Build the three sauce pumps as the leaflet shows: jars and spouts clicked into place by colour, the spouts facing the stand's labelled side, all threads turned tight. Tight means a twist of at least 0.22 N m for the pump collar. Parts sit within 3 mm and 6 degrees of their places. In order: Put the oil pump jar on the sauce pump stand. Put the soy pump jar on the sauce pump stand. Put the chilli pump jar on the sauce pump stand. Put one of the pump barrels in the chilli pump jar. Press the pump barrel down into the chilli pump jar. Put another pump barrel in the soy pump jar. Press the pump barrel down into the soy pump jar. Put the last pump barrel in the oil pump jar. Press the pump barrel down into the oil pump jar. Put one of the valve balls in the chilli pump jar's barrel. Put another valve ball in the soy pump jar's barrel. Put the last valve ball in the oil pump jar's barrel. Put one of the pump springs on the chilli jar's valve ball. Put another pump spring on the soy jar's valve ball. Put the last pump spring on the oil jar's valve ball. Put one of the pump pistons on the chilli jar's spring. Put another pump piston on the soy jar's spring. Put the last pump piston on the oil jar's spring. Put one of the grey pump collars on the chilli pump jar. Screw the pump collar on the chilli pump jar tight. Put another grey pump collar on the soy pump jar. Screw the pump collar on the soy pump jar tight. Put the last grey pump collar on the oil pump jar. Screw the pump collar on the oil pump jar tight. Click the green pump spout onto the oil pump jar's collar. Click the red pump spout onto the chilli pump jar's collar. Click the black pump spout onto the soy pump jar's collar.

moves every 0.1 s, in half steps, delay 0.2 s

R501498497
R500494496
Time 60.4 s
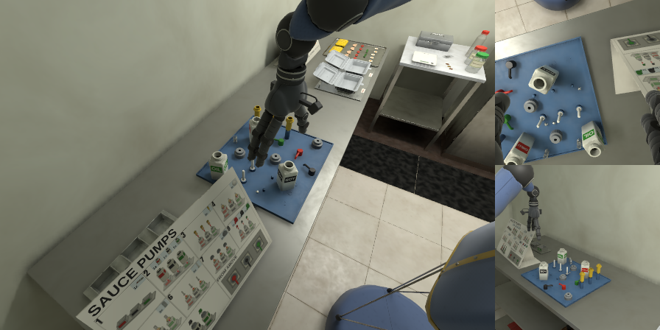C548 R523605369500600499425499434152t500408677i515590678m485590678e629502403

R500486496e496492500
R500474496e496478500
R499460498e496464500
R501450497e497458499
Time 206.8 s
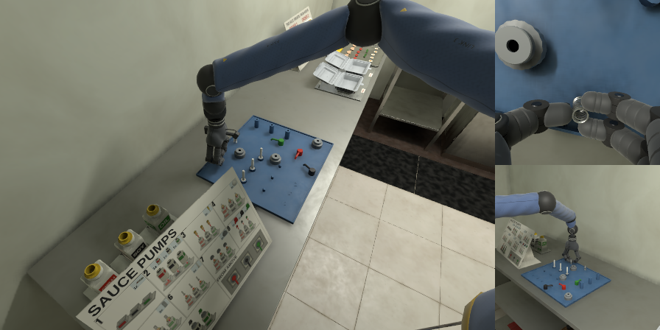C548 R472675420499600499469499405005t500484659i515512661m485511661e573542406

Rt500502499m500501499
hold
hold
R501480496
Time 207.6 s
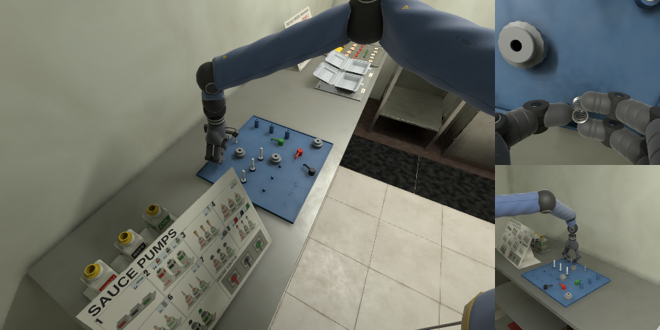C548 R472670419498600499469499405006t500484659i515513660m485511660e573538405

R454434413499500494500
R447432401499500494500e436472455
R446432400499500492500e432470447
R445436397499500492500e425472440
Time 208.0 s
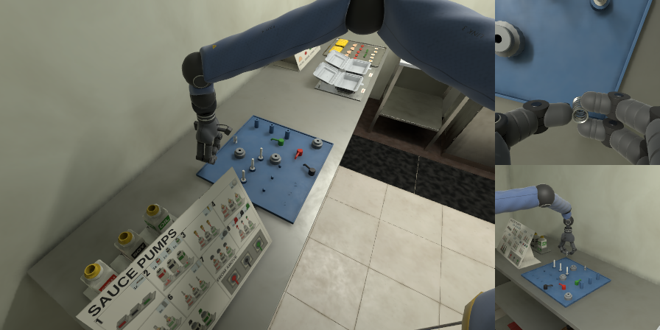C548 R464658405501600499469499405006t500484659i515513660m485511660e565531399

R445440395499500492500
R443444394499500492500e418474425
R444450392497500490500e415466413
R443456391497500490500e414474407
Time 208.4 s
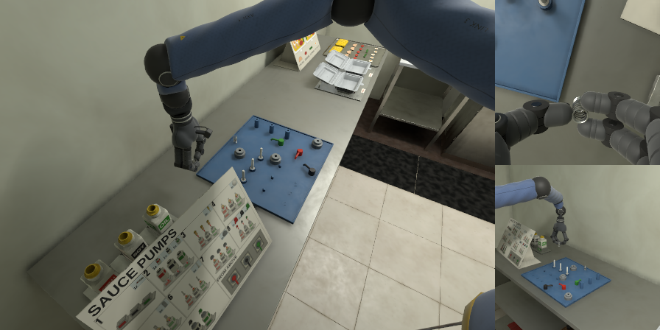C548 R453646384506600498469500405006t500484659i515513660m485511660e550524387

R440462387499500492500e415474398
R440474387499500492500e414484390
R439478386499500492500e416498387
R440486384497500493500e418518391
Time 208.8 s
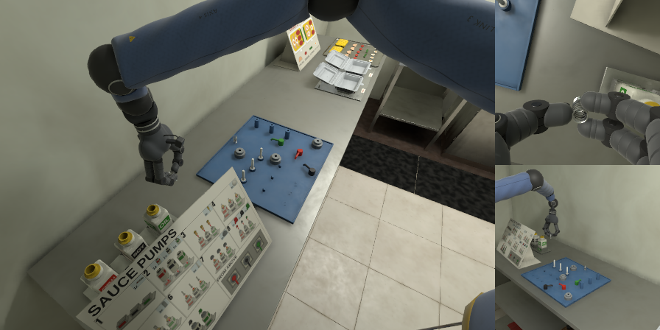C548 R441638361512599496469500405006t500484659i515513660m485511660e533517366

R440494384497500493500e423526387
R444500389499500494500e429520379
R447500399e435520381
R457502416500500497500e450528398
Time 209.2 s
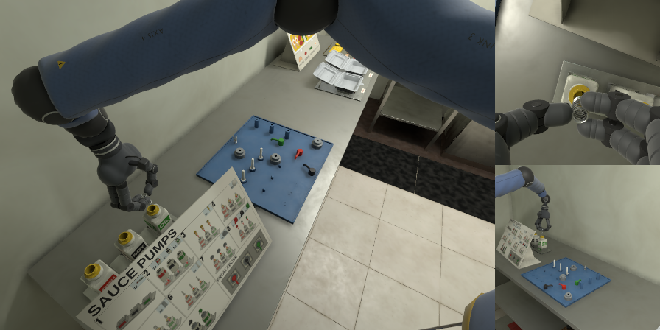C548 R428635338518598494469500405006t500484659i515513660m485511660e518519343

R469508436
R484516464
R494518484
R501512496
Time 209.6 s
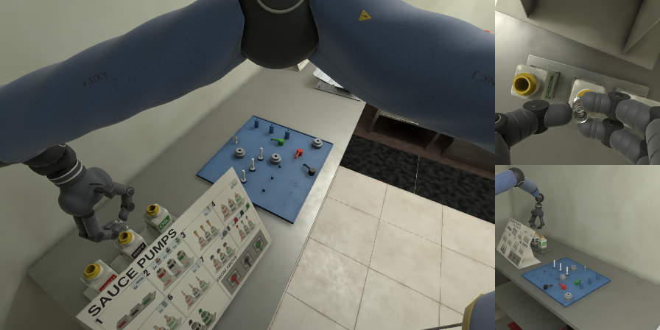C548 R419637322520598494469501405006t500484659i515513660m485511660e511523328

hold
hold
hold
hold
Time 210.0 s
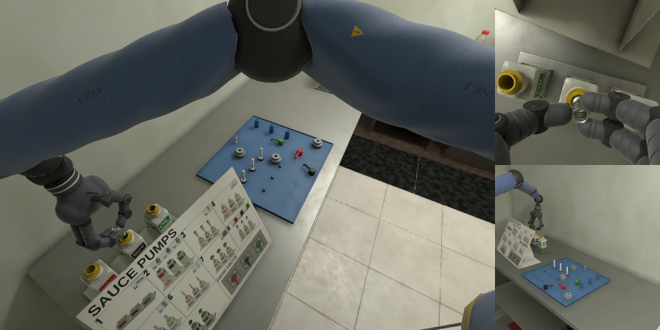C548 R419640321520598494469500405006t500484659i515513660m485511660e511524328

hold
R506498499
hold
hold
hold
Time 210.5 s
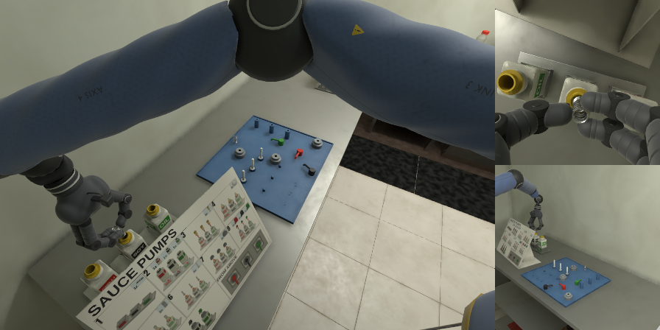C548 R419640321519598494469500405006t500484659i515513660m485511660e511524329

R501502498
R501508498
R502508497
R502506497
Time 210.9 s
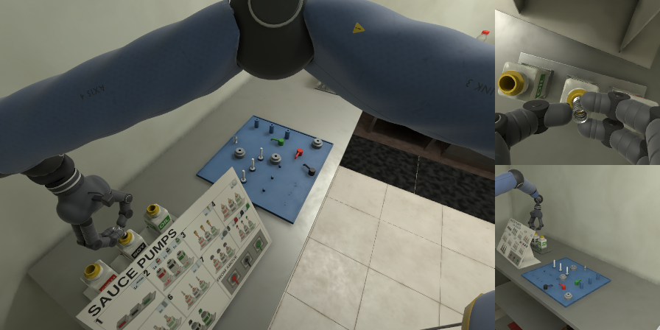C548 R419640321519598494469500405006t500484659i515513660m485511660e511525329

R502504497
R501504498
R498502499
R497500498
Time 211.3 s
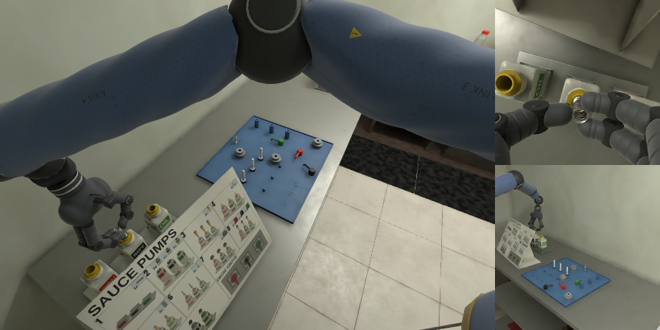C548 R419642321519598494469500405006t500484659i515513660m485511660e511526329

R501502498502500504500
R507502497504500512500
R511502498505500521500
R510502497504500525500
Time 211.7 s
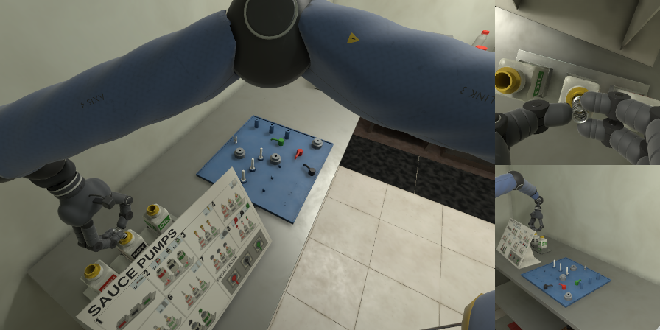C548 R418643321518598495469501405006t500484659i515513660m485511660e512525333

R508504496504500525500
R506504495502500521500
R503502495501500513500
hold
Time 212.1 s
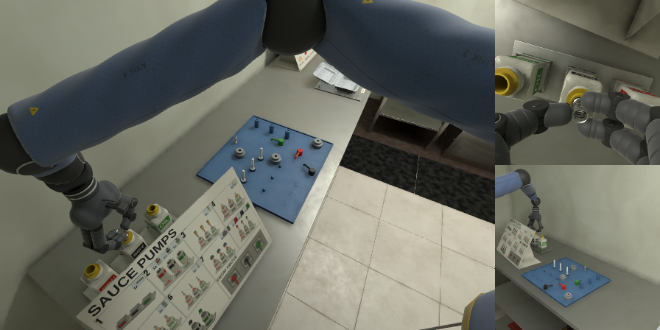C548 R420644321502600499469499405006t500484659i515513660m485511660e521521349

hold
hold
hold
hold
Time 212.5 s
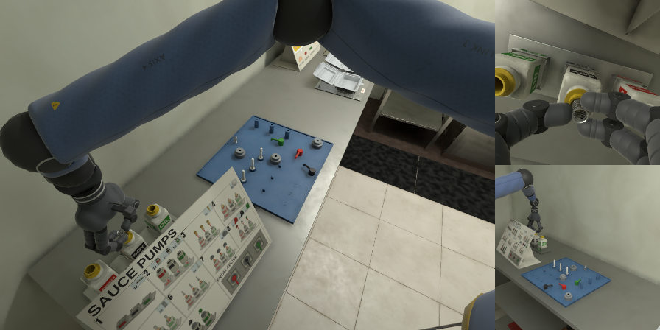C548 R419645321498600499469498405006t500484659i515513660m485511660e522521351

Rt500499500i500501500m500501500
Rt500497500i500502500m500503500
Rt500496500i500504500m500504500
Rt500495500i500505500m500505500
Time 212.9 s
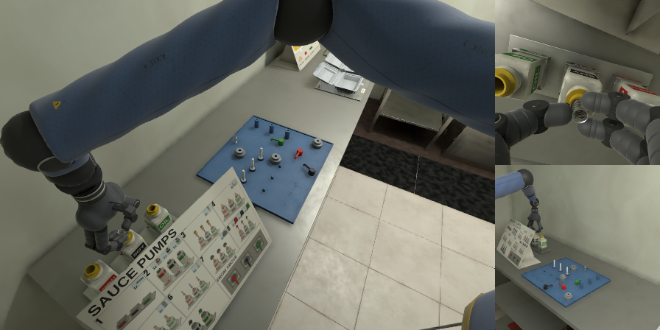C548 R420644321498600498469498405007t500483659i515513660m485512660e522521351

Rt500493500i500509500m500510500
Rt500495500
hold
hold
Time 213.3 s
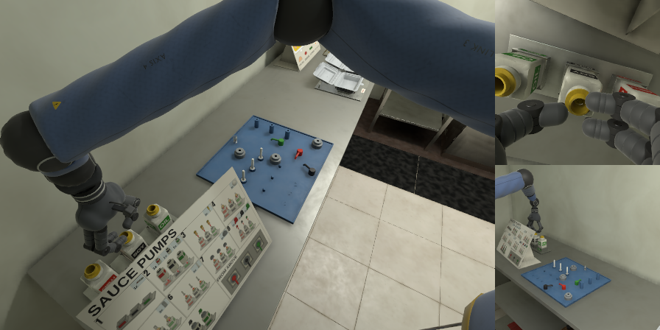C548 R420645321498600498469498405021t500476659i515520660m485520660e522521351

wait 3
Rt500501500
R502494497
R502480497
R503466502
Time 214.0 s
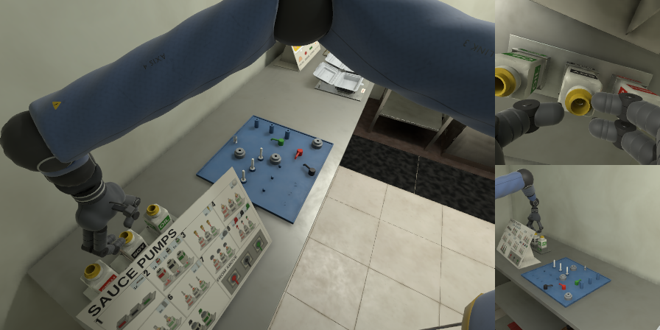C548 R420644321498600498469498405026t500475659i515523660m485523661e522521351

R515460523
R530468551
R544482580e541486556
R553498599e549492566
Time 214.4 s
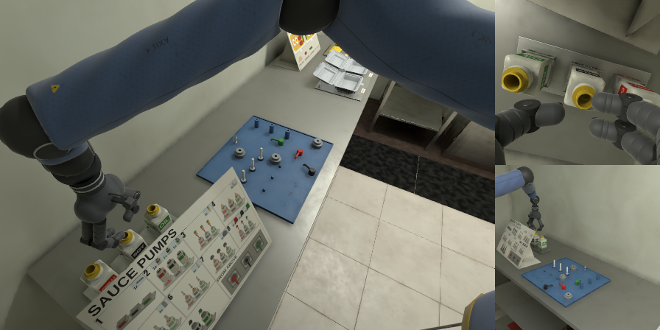C548 R423638326498600499469498405026t500475659i515523660m485523661e526517356

R559510608e552502571
R559516608e552508569
R559518608e551508563
R559520608
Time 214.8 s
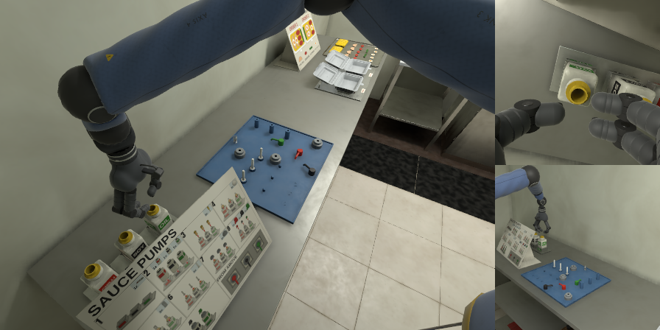C548 R434640348498600498469498405026t500475659i515523660m485523661e538515371

R559520608
R559520608
R559520608e552534559
R559520608e551538556
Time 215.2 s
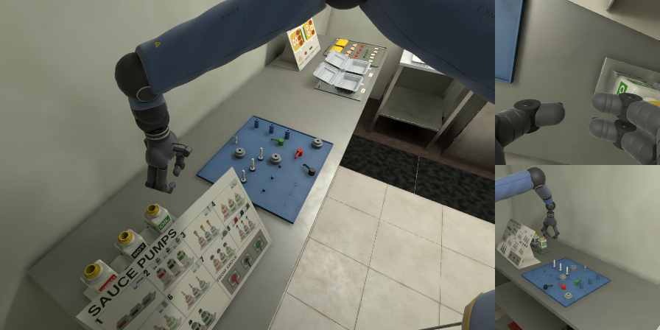C548 R446644372498600498469498405026t500475659i515523660m485523661e550517384

R559522608501500498500
R559520608
R557518606e551540546
R559520608e549546545
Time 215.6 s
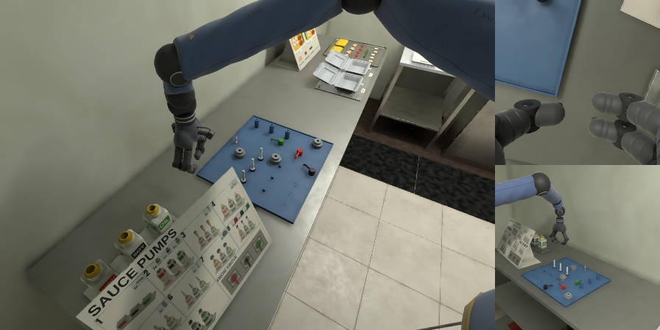C548 R458649395498600498469498405026t500475659i515523660m485523661e562522396

R559522608e543534536
R559520608e539522528
R558520605503500500500e538530527
R558522605e536546528
